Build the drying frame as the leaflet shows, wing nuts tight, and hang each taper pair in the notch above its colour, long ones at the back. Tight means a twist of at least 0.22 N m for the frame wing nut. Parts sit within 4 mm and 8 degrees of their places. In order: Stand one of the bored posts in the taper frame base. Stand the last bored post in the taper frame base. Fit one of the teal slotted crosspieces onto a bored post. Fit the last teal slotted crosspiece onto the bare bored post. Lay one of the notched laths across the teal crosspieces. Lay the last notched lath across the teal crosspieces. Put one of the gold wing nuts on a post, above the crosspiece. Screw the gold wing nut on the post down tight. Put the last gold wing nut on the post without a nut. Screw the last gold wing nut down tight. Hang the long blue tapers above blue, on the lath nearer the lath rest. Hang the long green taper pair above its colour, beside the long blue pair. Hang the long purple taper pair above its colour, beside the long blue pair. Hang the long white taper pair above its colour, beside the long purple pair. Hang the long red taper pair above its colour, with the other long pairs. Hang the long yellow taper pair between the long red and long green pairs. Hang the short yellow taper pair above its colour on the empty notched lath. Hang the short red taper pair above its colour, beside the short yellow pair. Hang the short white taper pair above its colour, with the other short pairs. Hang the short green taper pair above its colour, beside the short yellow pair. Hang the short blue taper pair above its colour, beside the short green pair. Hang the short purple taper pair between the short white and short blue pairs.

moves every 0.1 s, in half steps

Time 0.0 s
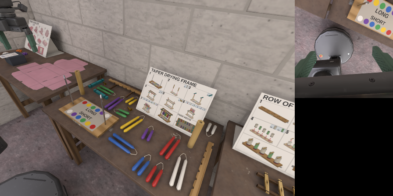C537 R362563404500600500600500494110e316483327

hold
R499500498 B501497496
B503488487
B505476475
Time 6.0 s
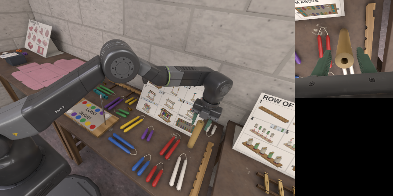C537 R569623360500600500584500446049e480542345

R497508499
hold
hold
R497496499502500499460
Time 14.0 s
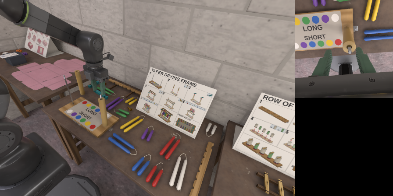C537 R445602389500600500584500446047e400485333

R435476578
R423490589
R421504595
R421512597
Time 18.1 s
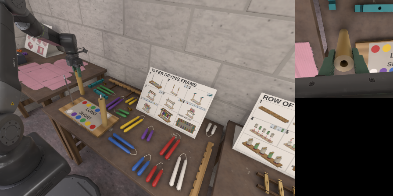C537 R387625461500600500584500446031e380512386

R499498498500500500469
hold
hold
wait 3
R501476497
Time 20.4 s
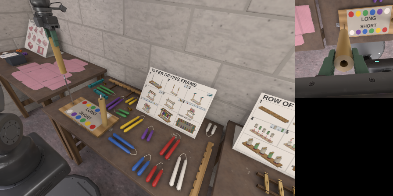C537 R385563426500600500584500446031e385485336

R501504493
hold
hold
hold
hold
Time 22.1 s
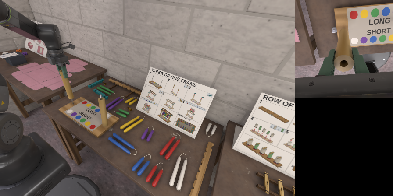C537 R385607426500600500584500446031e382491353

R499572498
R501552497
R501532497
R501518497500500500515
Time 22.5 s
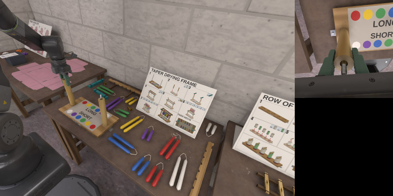C537 R385620426500600500584500446031e381495361

R501506497
hold
hold
hold
hold
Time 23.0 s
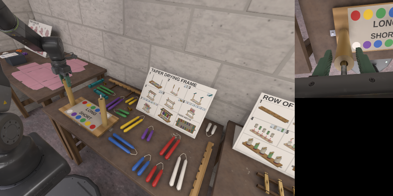C537 R385621426500600499584500446046e380495362

R502476499
R502452499
R501434497
R501430497
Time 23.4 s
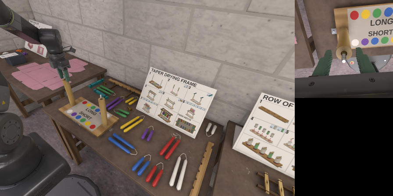C537 R385610426500600500584500446046e382492356

R502448508
R506476520
R511506542
R515530562500500500496
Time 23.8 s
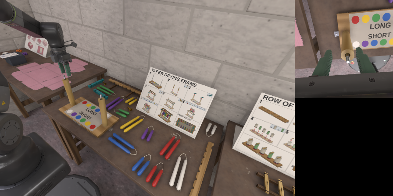C537 R387607433500600500584500446046e382492356

R520548584
R523556597500502500494
R525558602
R525558602
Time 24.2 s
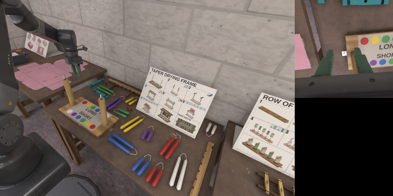C537 R392619455500600499584499446040e383505377

R525558602
R525558602503500501497
R525558602
R525556602
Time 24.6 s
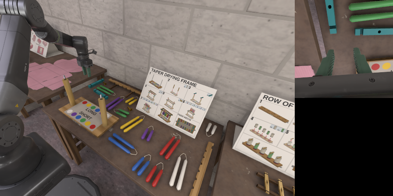C537 R398632478500600499584500446037e385524397

R525556600502502499500
R523558592502502499497
R516564568
R509568543
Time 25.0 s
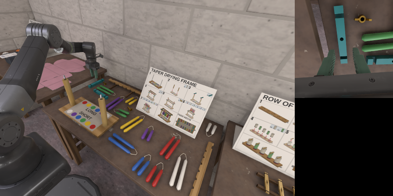C537 R402647495500600499583499445034e387548411

R503558519
R502542504
R501520497
hold
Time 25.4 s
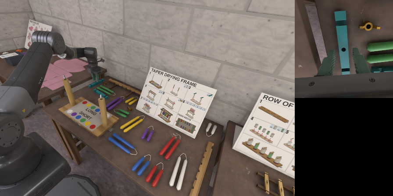C537 R402655497500600499583499445034e388556415

R499498498
hold
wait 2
R501516497
R501534497
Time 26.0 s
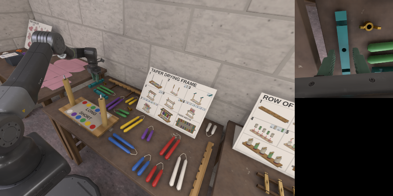C537 R402656497500600500583500445034e387557415

R501536497
R500522500
R501510497
R501502497
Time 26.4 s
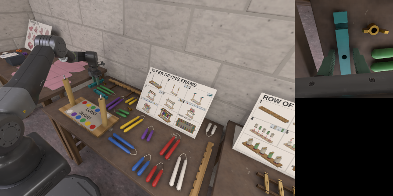C537 R402662497500600499583500445034e387561416

hold
R501498497500500500466
hold
hold
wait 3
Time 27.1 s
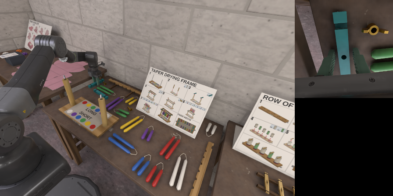C537 R402662497500600499583500445033e388561416

hold
hold
hold
hold
R499476498
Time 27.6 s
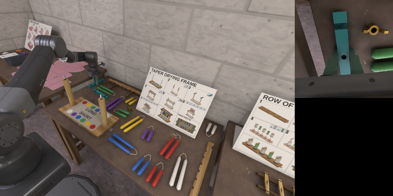C537 R402662497500600499583500445019e388561416

R498452492
R496430472
R493418454
R491410437
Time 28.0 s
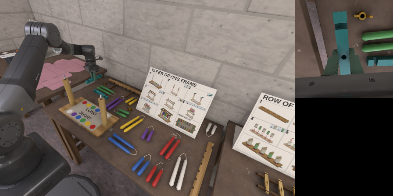C537 R401646490500600500584500445019e387547411

R489408424
R488406423
R488406423
R488408423
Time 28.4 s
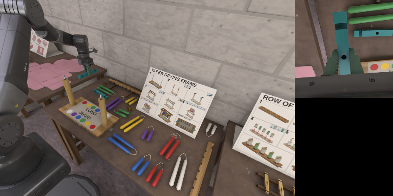C537 R398628476500600500584500445019e386523396

R488408423
R487406421498498501500
R487406421
R490412422
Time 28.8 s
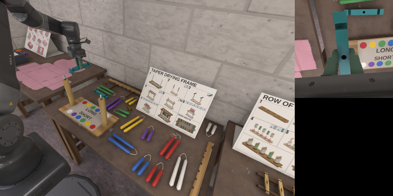C537 R395608459500600500584500446019e385505378

R490422422
R486448415
R485474404
R484492399499498498500
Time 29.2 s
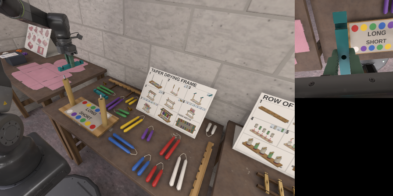C537 R392597437500600500584500446019e385493359

R485498406
R488500427
R494502451
R497502474
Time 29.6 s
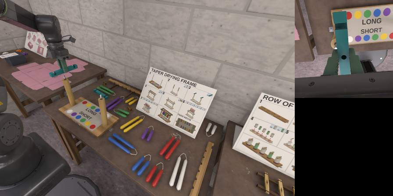C537 R389597423501600500584499446019e384488346

hold
hold
hold
hold
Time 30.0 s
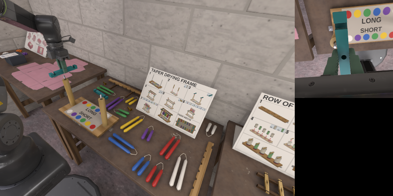C537 R389597423501600499584499446019e384488346

R488506507
R476514515
R480520513501498502500
R489524506
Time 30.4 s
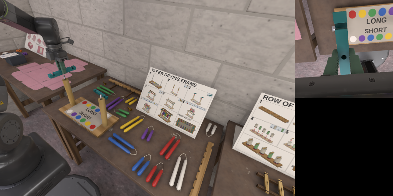C537 R386601425500600500585500447019e383489349

R496518500
R499512498
R501510497
R501508497
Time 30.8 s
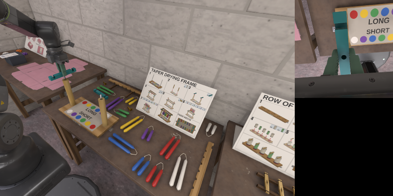C537 R385604425500600500585500447019e382490351

hold
hold
hold
R502516499
R502530499
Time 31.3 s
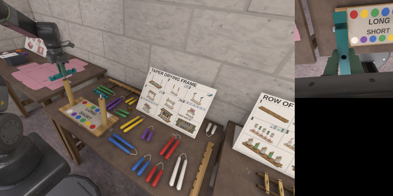C537 R385606425500600500585500447019e382491352

R502528499
R501520497500500500515
hold
hold
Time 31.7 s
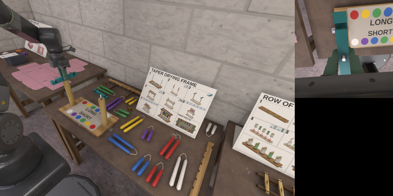C537 R385611426500600499585500447019e382492355

hold
R501500497
hold
hold
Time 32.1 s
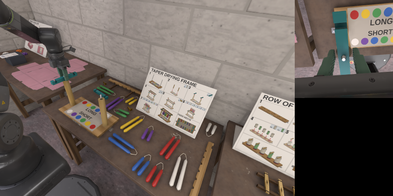C537 R385611425500600500585500447034e382492355

hold
R499476498
R502456499
R507456505500492500500
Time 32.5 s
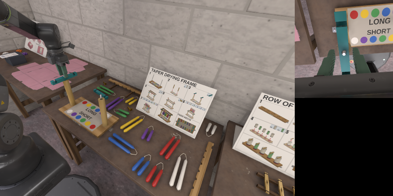C537 R385605426500600500585500448034e382491352

R516464512500480500500
R527470524500464500500
R540474535500448500500
R550482546500440500500
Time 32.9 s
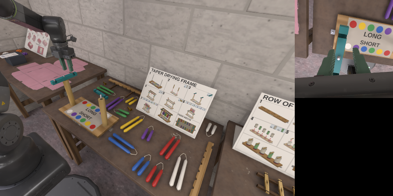C537 R391599431500600500596500472034e384491353

R555490552500438500500
R559498555500436500500
R559506555502436499500
R551518548502442499500
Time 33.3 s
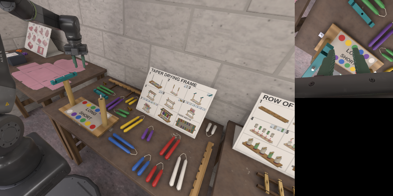C537 R405599445500600500597500525034e389496363

R542534541502450499500
R537564535502456499500
R532592530500460500500
R532606530500460500500
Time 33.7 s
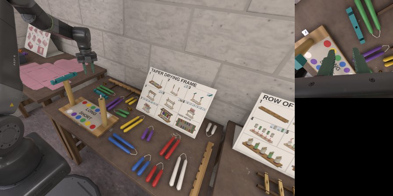C537 R413616453500600499583501556034e392504377

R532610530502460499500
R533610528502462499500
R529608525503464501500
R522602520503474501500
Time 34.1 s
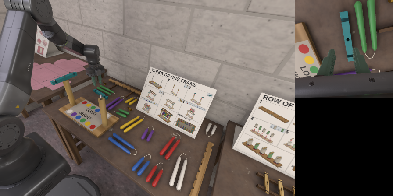C537 R419638459500600500566501575034e397518392

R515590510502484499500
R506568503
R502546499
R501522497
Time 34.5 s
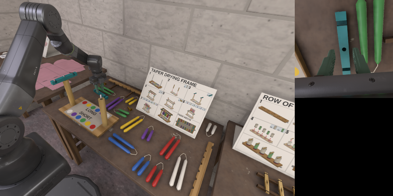C537 R421655460500600500560500580034e398528400

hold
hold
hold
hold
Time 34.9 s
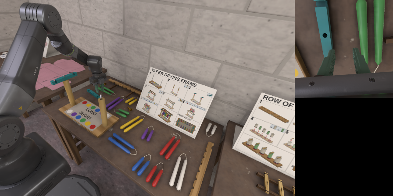C537 R421655460500600500560500580034e398529400

hold
hold
hold
R504480500500490500500
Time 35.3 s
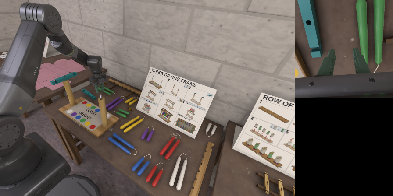C537 R421654460500600500559500580034e398529400

R509456504500482500500
R515428508500472500500
R519408510500464500504
R522392511500458500500
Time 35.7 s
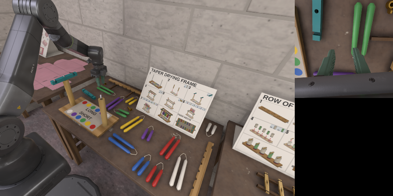C537 R424637463500600500539500592034e399522395

R525384512500454500513
R525380514500452500500
R525382512500452500509
R522394511500458500500
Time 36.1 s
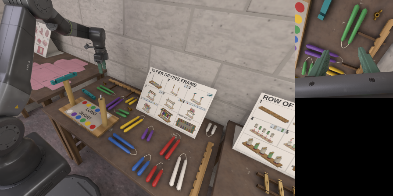C537 R430611466500600500503500600056e401514387

R519408510500464500504
R515432508500472500500
R509454504500482500500
R504478500500490500500
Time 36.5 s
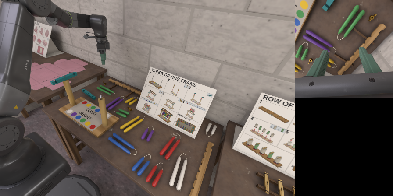C537 R433598468500600500485500599060e402511385

R501492497
hold
hold
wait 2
R490514494500508500500
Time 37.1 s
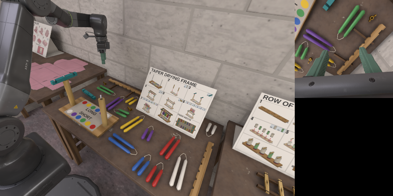C537 R433598468500600500485500599060e402511384

R477532492500518500500
R461550487500528500500
R450566484500536500497
R441578479500542500500
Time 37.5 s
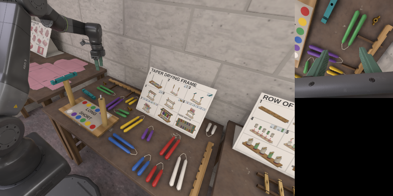C537 R423611465500600500508500600060e398512385

R436586478500546500500
R433590477500548500500
R433590477501550502481
R435588476501548502500
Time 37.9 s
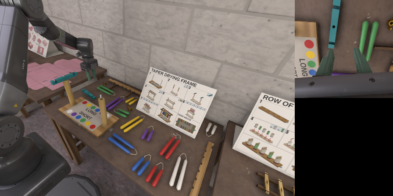C537 R408632461500600500544500590038e392515389

R440588478500544500496
R455586483500534500500
R474582489500520500500
R490564494
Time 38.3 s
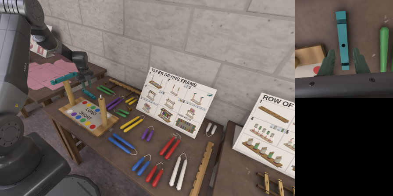C537 R400651458500600499563500578034e386523396

R498542496501502502500
R501520497
hold
hold
hold
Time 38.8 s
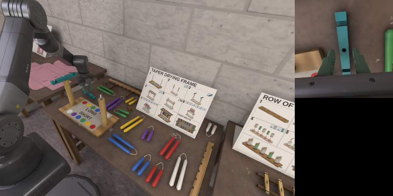C537 R400655458500600500563500578034e386526399

R499516498
R499534498
R501534497
R501522497
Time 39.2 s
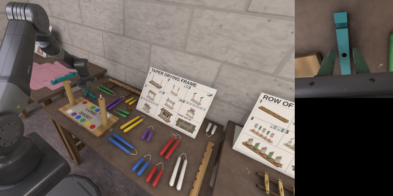C537 R399660458500600500563501578034e386530401

R501510497
hold
hold
R501498497502500499466
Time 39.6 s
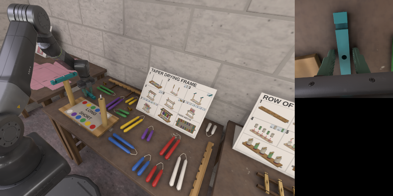C537 R400662458500600500563500578034e386531402

hold
R499498498500500500500
hold
hold
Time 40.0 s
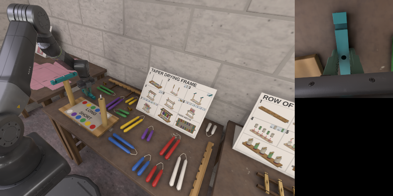C537 R399662458500600500563500578019e386531402

hold
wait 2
R504476498
R508454498500502500500
R526436502500510500500
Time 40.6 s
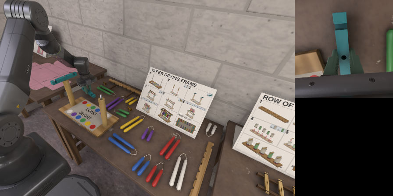C537 R401656458500600500564500577019e386527400

R548428508500520500500
R571422509500530500500
R584420505500538500500
R587420489500544500500
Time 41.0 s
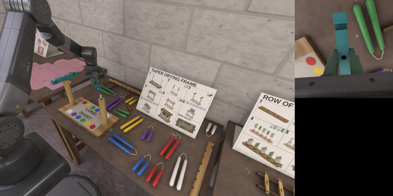C537 R417639459500600500581500558019e394520394

R587420476500548500500
R582420463500548500500
R576420452499548498500
R567420439499548498500
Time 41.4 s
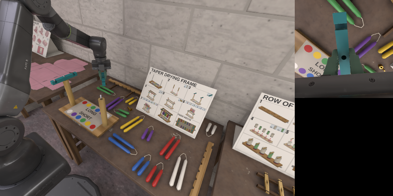C537 R433623452500600500596500529019e403510383

R556422427500548500500
R541422416500544500500
R529424410498540501500
R520424407498536501500
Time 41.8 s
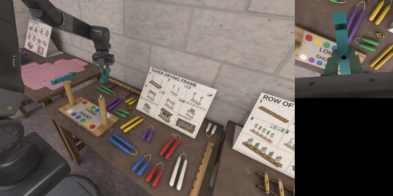C537 R442606435500600501600500495019e405498365

R518428406499534498500
R513438411499532498500
R509450416498530501500
R504472410498530501500
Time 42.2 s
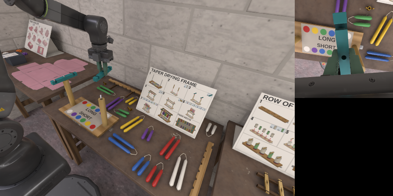C537 R446592415500600501595500470019e402489346

R499492396498528501500
R495510398500526500500
R495522410500524500500
R493524433499518498500
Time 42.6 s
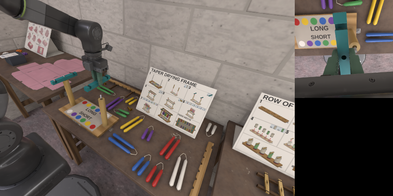C537 R445595392500600501586500449019e398485331

R495522457499510498500
R499514480498504501500
R500504496
hold
